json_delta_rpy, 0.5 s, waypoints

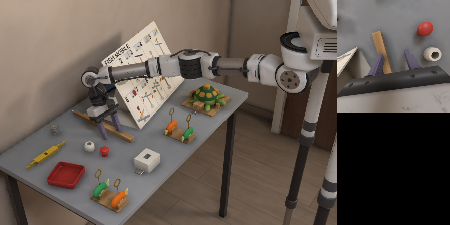R 848 -127 32, -27 19 -94, 59 80 -1, 56. Base. Camera 576 1201 1040, 4 -82 -57, -100 -4 0

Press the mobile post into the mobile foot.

{"arm": {"position": {"x": 8.9, "y": -10.3, "z": 6.2}, "rotation": {"roll": -2.2, "pitch": -3.4, "yaw": 1.5}, "grip": 0.86}, "base": {"forward": -0.1, "left": 0.1, "turn_left": 0.0}}
